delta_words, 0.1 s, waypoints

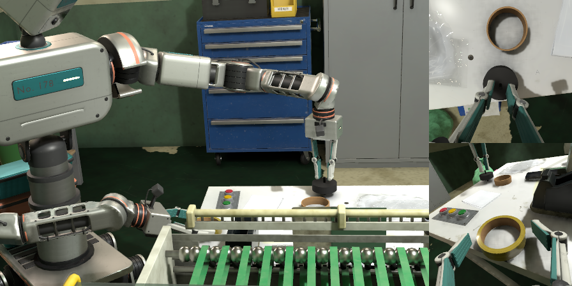R -91 813 1591, 86 38 35, 37 0 -93, 117. L 280 766 1787, 0 100 0, -88 0 47, 26. Camera 837, -2 34 94, 100 7 0

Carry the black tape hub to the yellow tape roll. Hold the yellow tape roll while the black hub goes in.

R right 9 down 3 away 3 cw 1 L down 7 tipaway 0
